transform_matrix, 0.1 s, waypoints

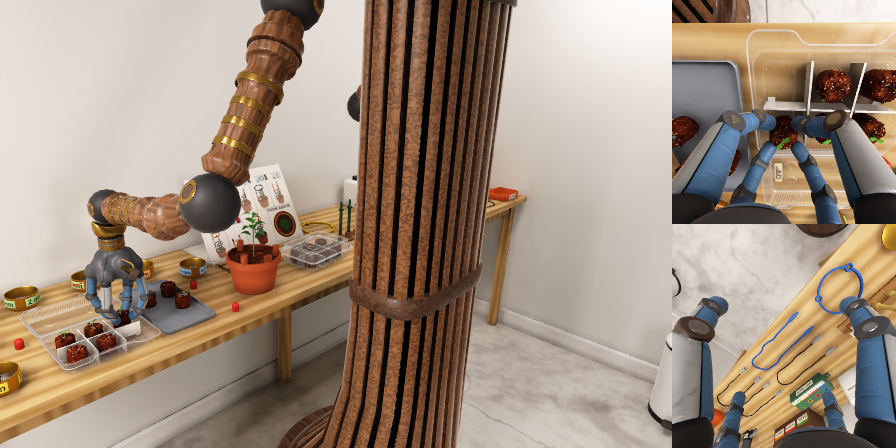R 280 -777 257, 1 0 -100, 100 -7 1, 195, tips 0 -110 179, 109 0 179, 0 109 179, -109 0 179. L 423 520 54, 0 0 -100, -70 71 0, 38, tips 0 28 179, 30 0 179, 0 -29 179, -29 0 179. Base. Camera -740 989 702, 64 -70 -33, -73 -68 3
right matrix: 0.067 0.998 0.006 0.280 0.998 -0.067 -0.002 -0.777 -0.002 0.006 -1.000 0.257; gripper: 0.195; thumb: 0.000 -0.110 0.179; index: 0.109 0.000 0.179; middle: 0.000 0.109 0.179; ring: -0.109 0.000 0.179
left matrix: -0.714 -0.700 0.004 0.423 -0.700 0.714 -0.002 0.520 -0.001 -0.004 -1.000 0.054; gripper: 0.038; thumb: 0.000 0.028 0.179; index: 0.030 0.000 0.179; middle: 0.000 -0.029 0.179; ring: -0.029 0.000 0.179
base: 0.000 0.000 0.000

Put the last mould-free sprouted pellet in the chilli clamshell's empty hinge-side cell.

right matrix: 0.067 0.998 0.006 0.280 0.998 -0.067 -0.001 -0.777 -0.001 0.006 -1.000 0.257
left matrix: -0.705 -0.709 0.006 0.422 -0.709 0.705 -0.002 0.521 -0.003 -0.006 -1.000 0.048; gripper: 0.024; thumb: 0.000 0.024 0.177; index: 0.023 0.000 0.176; middle: 0.000 -0.023 0.176; ring: -0.023 0.000 0.176
base: -0.001 0.000 0.000
